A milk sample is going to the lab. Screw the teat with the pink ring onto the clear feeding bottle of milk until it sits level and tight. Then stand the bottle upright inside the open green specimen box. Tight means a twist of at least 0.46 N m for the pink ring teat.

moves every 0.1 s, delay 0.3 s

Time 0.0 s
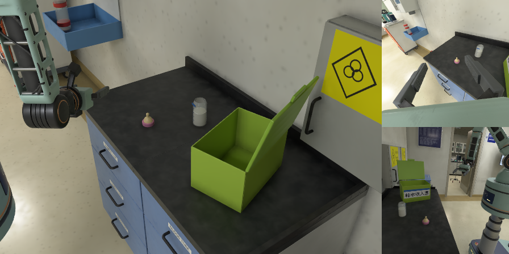C536 R433638476515532594599497486080e408526424

hold
R505504505495502501500
R512510512486504502500
R521518520475508503500
R527524525465511503500
R532527526459514503500
R534527526457516502500
R534524525461517501500
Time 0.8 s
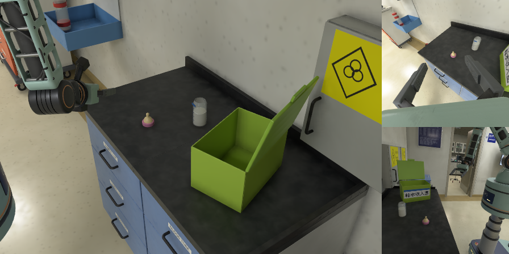C536 R440645483521559578597495478080e400521433

R532520524467516500500
R531518523473515499500e509512524
R534518528481514499500e526520513
R538520535490514500500e539529509
R543521542498514502500e544535510
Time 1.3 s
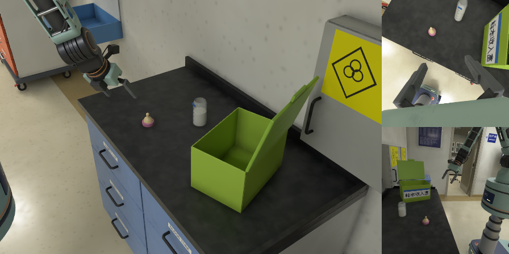C536 R453654493532587537591482464080e392520449

R545522546504514503500e544540513
R545523548506513503500e541543514
R545524547507513502500e539546515
R546524547507513502500e536548516
R546524547507513502500e533550517
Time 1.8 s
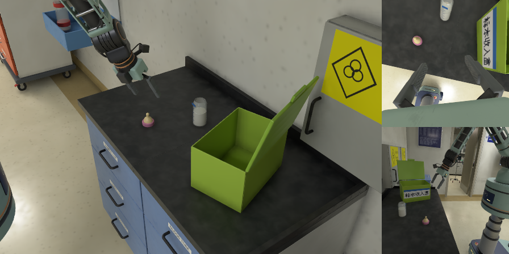C536 R472665513535590525582483445080e410535453

R546524547507512502500e530554519
R545525547508512502500e527557520
R543525544508512502500e523558521
R540526540507512502500
R532525531506510501500
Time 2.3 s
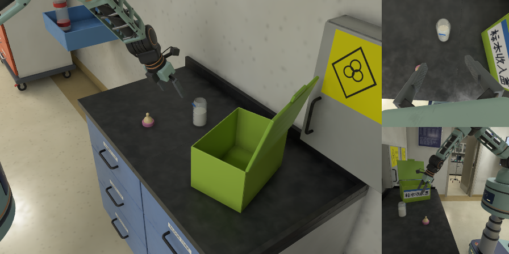C536 R490674531536589527571492430080e425557459

R522523522504508501500
R513516511503505500500
R506508505
hold
hold
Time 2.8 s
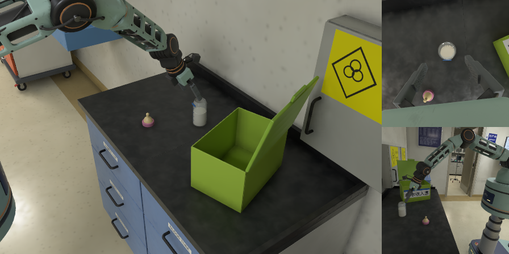C536 R503685544537588528561500420080e431578467

hold
R505513502
R511527504
R515538505
R515538506
R513533507
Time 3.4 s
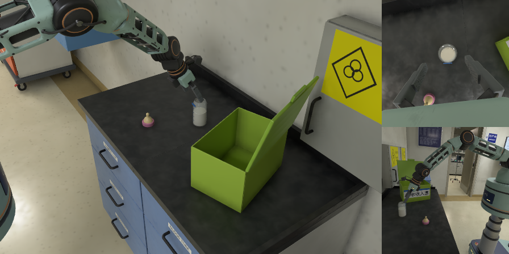C536 R504687545538588529560500420080e432583468

R512528508
R508522507
R506515504
R505509501
hold
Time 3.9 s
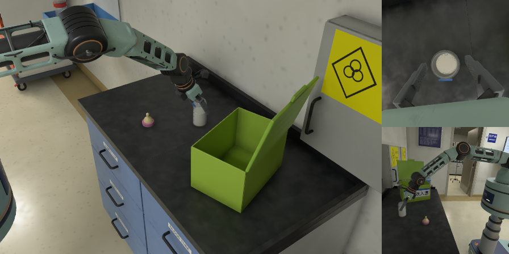C536 R510703548538588529560500420080e433602471

R502500499
R501499498500500500460
R500499500500500500460
R498500502500500500460
hold
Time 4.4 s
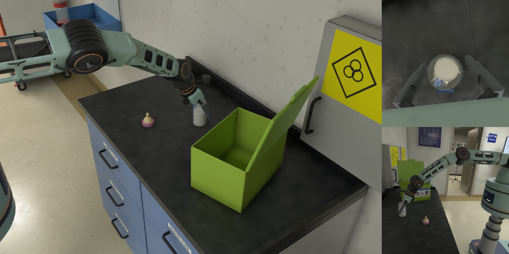C536 R512706548538588528560500420080e433606471

R499499501500500500460
R500499501500500500460
R500499501500500500490
R500499500500500500490
R500499499500500500490
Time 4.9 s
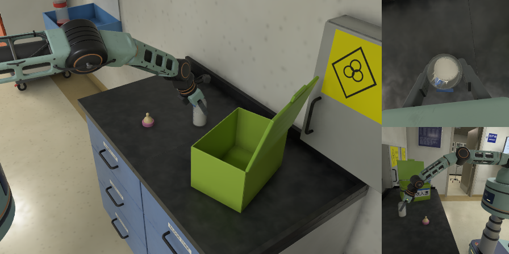C536 R511706549538588528560500420051e433606471

hold
hold
hold
hold
hold
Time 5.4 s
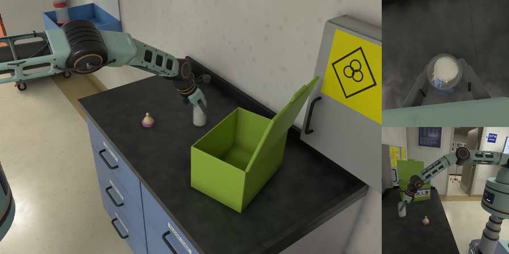C536 R511706549538588528560500420051e433606472

hold
R499499500
R499495499
R498488498
R493481491
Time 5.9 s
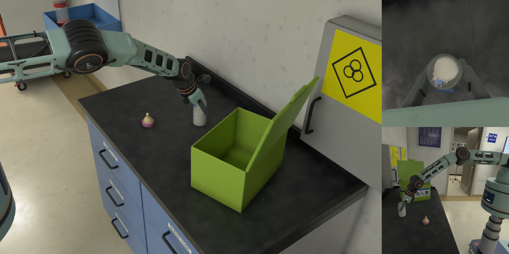C536 R512706549538588528560500420051e433606472

R484479479500501500500
R476483467500502500500e498440490
R471488459
R468495457500502501500
R468501458500502501500
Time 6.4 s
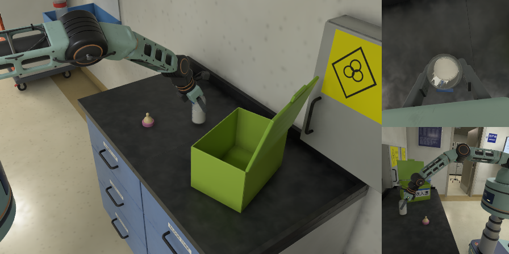C536 R509701545539588528559500420051e434592469

R469505461500502501500
R472506465500502500500
R479509472499502500500
R486513481
R492514490
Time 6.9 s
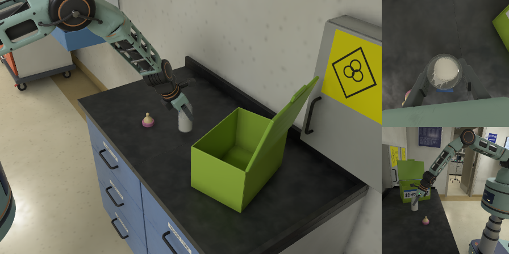C536 R496700527539588528557500418051e427572471

R498514495500501500500
R501510498
hold
hold
hold
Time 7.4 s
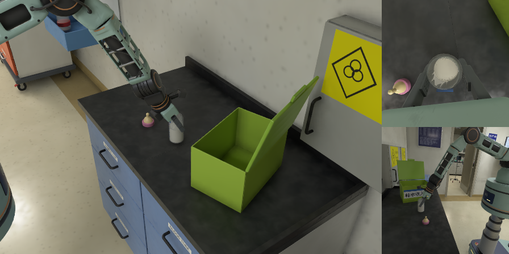C536 R491706521540588526555500417051e422574479

R500501500500500500523
hold
hold
hold
hold
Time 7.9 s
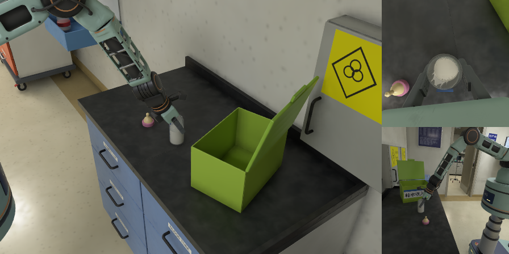C536 R491706521540588526555500417051e422574479

R500499500
R496494497
R489485493
R480473487500499500500
R472463482499498500500
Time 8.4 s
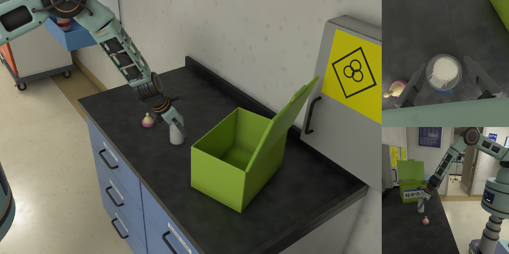C536 R491706521540588526555500417074e422574479

R466461484495491499500
R462466491489480498500
R461477507485469497500
R464488527484463498500e510484472
R471497537485464500482e531501457
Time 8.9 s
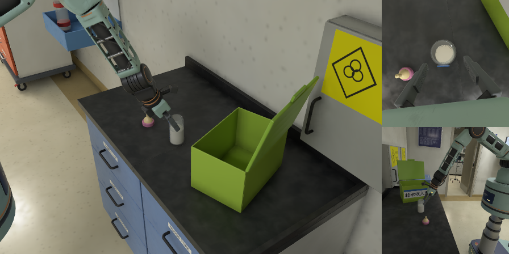C536 R481694515539588526560497420074e412557481

R479502536486470503500
R486505528487476505500
R488508525487478507500
R487513528485475511500
R485518531483471513500
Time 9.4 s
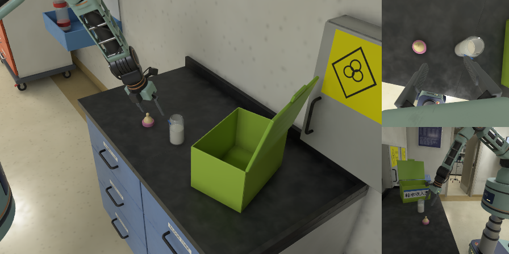C536 R468690526528594522590483460071e422558466

R485521532484469514500
R486521529487470512500
R490519520491475508500
R494516511495481504500
hold
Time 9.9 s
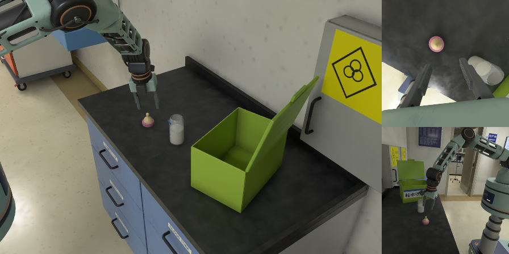C536 R461698540504600504600496506056e433581466

R499504501
hold
hold
hold
hold
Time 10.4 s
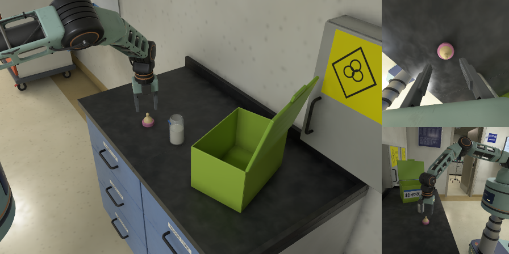C536 R460702543500600500597500523056e433589469

R500515502
R501530505
R500541505500499500500
R501538503
R500528500
R500519500
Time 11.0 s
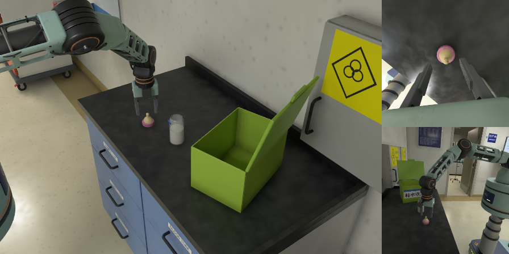C536 R460710544500600500597500523056e432596472

hold
R500504500
hold
R500500500500500500460
R500500500500500500460
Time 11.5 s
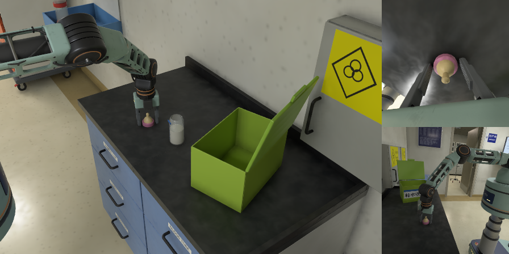C536 R460719544500600500597500524056e432602473

R499500500500500500460
hold
R500500500500500500460
R500499500500500500490
R500499500500500500490
R500499500500500500490
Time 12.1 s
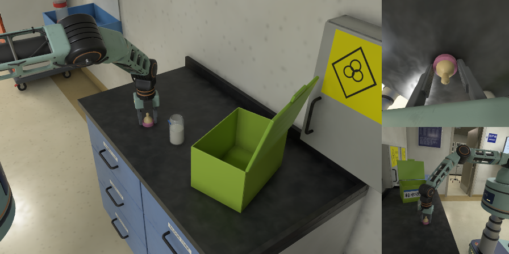C536 R460719544500600500597500524044e432603473

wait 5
R500486499500495500500
R502472497500488500500e502477493
R508459492500476500500
R514457486500465500500
R519460481500459500500
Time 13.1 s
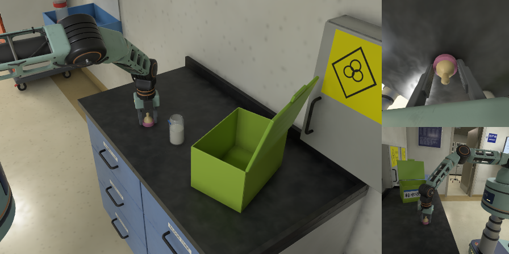C536 R460715544500600500596500529044e432600472

R522463479500456500500
R523466478499456500500
R523468478499456500500
R524470477500456500500
R525472476500456500500
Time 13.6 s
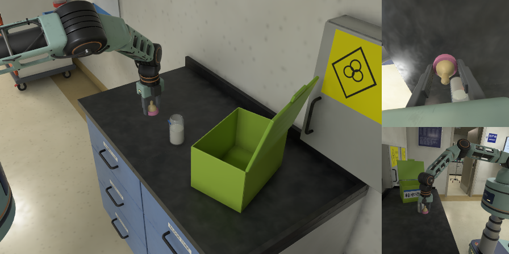C536 R467700538500600500569500573044e436590461

R526477475500455500500
R528483475500456500500
R528491475500459500500
R527498476500463500500
R521503481500470500500
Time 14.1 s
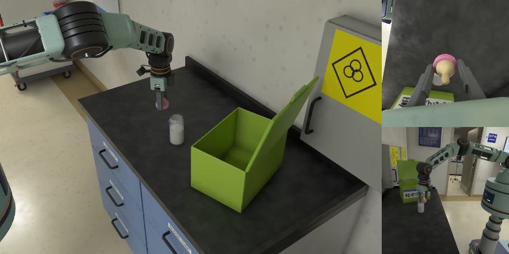C536 R478688527500600500509500600044e440588450

R515505487499478500500
R508503493500487499500
R504501497
hold
hold
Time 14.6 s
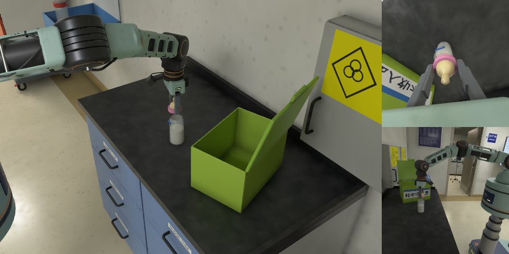C536 R488687519500600500462500593044e442592445

hold
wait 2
R498506501
R497512501
R498515501
R499513501
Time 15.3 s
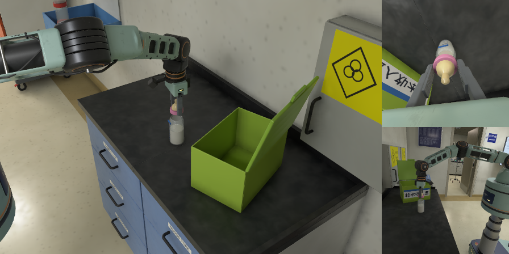C536 R488688519500600500460500591044e442592444

R500510500
R499508500
hold
hold
R500508500500503500500
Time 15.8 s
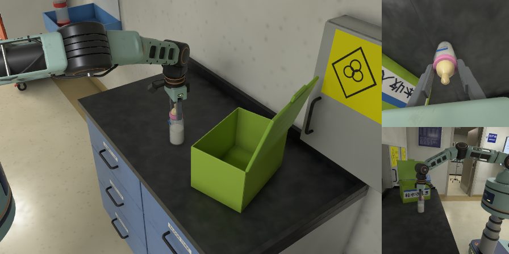C536 R488693519500600500460500592044e442596445

R500511500500509500500
R499512500500527500500
R499512500500546500500
R499512500500560500500
R499512500500566500500
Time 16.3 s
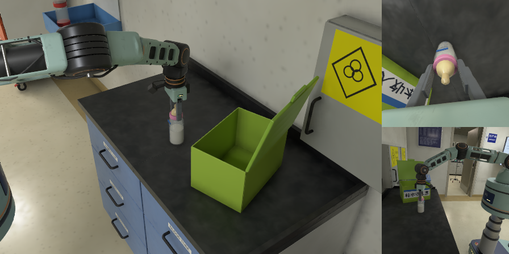C536 R488693519500600500465500594044e442596446

R500512500500567500500e497495510
R500512500500567500500e497495512
R500512500500567500500e496494511
R500512500500567500500
R500512500500567500500
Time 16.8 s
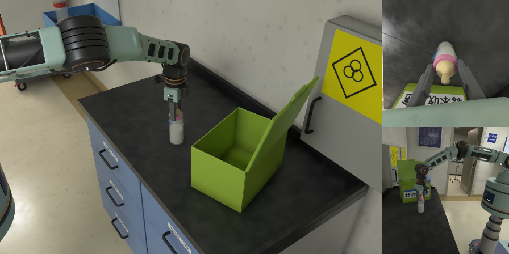C536 R488693519500600500559500581044e441592449

R500512500500567500500
R500512500500567500500
R500513500500566500500
R500513500500566500500
R500513500500567500500e493494514
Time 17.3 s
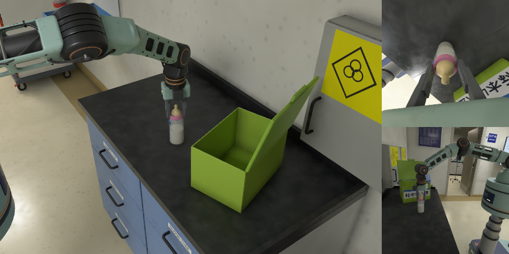C536 R488694519500600500600500504044e439588454

R500513499500567500500
R500513499500567500500
R500513499500567500500
R500513499500567500500
R500513499500566500500
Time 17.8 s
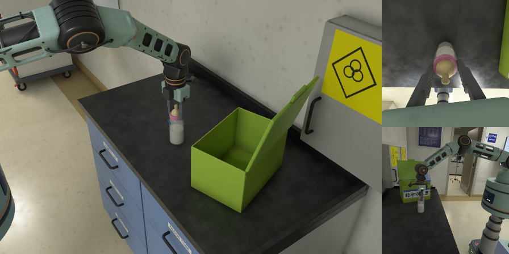C536 R488694519500600500558500419043e436584459

R500513499500563500500
R500517499500552500500e498506508
R500521499500538500500e502512503
R500522499500522500500e504515500
hold
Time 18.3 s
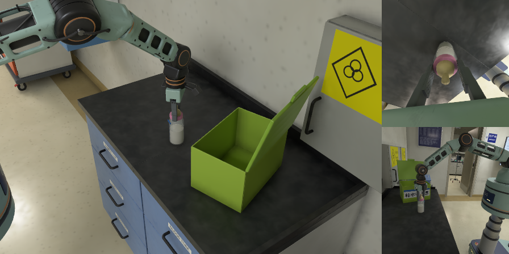C536 R488694519500600500466500406043e433581464

hold
hold
hold
R500524499500506500500e503513499
R500526499500512500500e505516496
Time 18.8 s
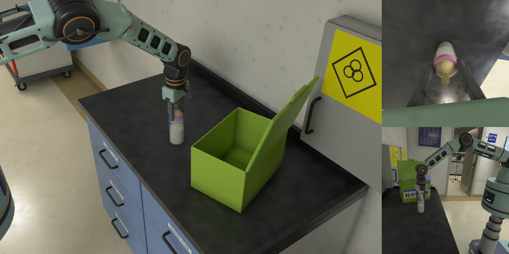C536 R488694519500600500443500418043e434582463

R499527498500522500500e507518492
R499527498500530500500e508519490
R499527498500536500500e506517494
R499528498500539500500e506518496
R499528498500540500500e504516500
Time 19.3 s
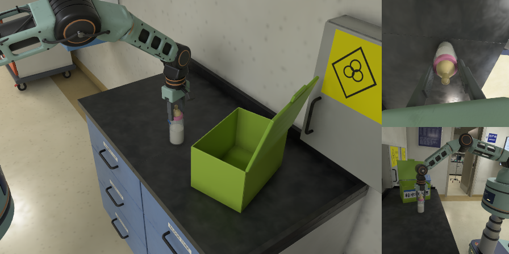C536 R488694519500600500430500428043e435584461

R498528499500538500500e501513504
R497528499500527500500
R497528499500515500500
hold
hold
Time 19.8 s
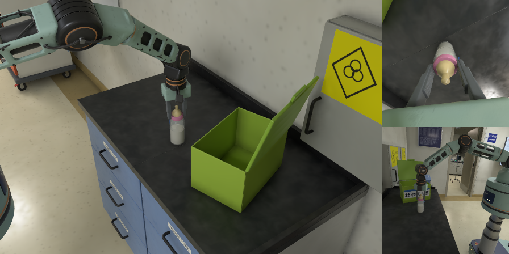C536 R489694519500600500402500478043e436584460

hold
R498513499
R498498499
R500483497e501486489
R502467494e501480484
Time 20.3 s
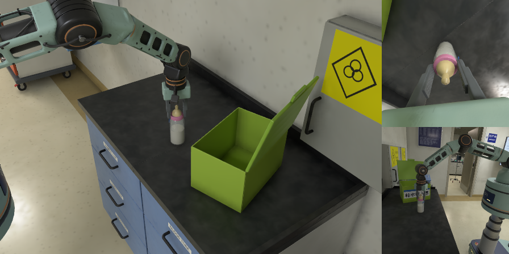C536 R489694519500600500402500482043e435584460

R509452486e501474478
R513449476
R518449469
R520450465
R521451464
